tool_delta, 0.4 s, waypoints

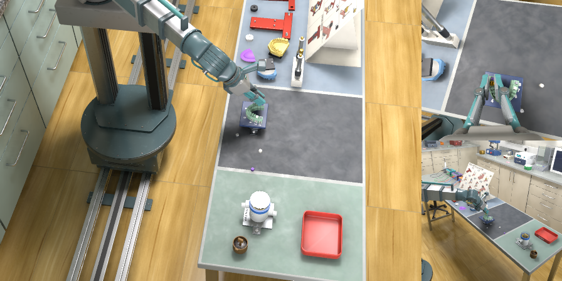R 138 1424 1226, 62 78 4, 6 0 -100, 10. Base. Camera 2367, -1 80 60, 100 1 0

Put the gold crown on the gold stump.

R496500504500501500498
